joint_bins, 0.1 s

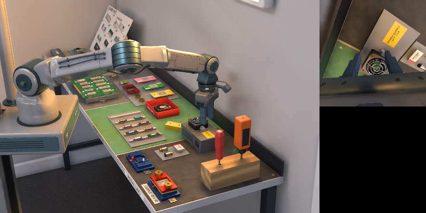R joints 22 72 61 71 118 -71 71, 693 82 95, 0 -1 -100, -52 -86 1, 52. Torso joints 586. Base. Camera 556 -1690 943, -2 91 -41, 100 1 -3

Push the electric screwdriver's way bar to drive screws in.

131 124 127 132 126 133 135 189 128 128 128 128
